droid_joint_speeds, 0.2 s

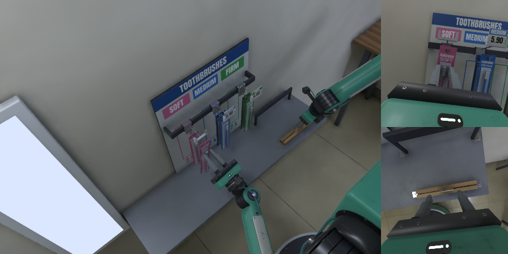R joints 87 56 -125 117 -134 53 81, 518 -295 89, 34 0 -94, 0 -100 0, 64. L joints -3 16 -25 112 -98 -33 -80, 587 190 258, 93 6 37, 8 -100 -4, 22. Torso joints 753. Base. Camera 96 508 1217, 53 -29 -80, -61 -78 -13

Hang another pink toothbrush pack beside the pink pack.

[0.00, 0.00, 0.00, 0.00, 0.00, 0.00, 0.00, 0.41, 0.00, -0.19, 0.06, 0.03, 0.17, -0.05, -0.20, 0.83, 0.000, 0.000, 0.000, 0.00]
